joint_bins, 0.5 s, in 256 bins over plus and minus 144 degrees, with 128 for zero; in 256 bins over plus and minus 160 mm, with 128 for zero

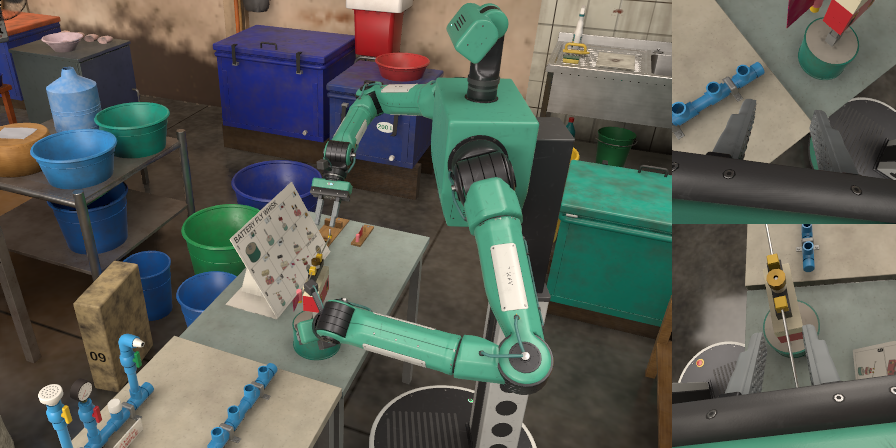R joints 66 53 -89 129 -114 42 1, 440 -65 368, 16 66 -73, 97 -23 0, 34. L joints -18 57 5 117 -90 61 125, 444 344 305, 30 -64 -70, -91 -42 -1, 50. Torso joints 848. Base. Camera 337 1480 1277, 4 -86 -51, -100 -5 0

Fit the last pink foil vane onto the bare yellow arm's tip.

126 146 128 130 144 124 106 78 128 128 128 128 128 128 128 117 128 128 128 128
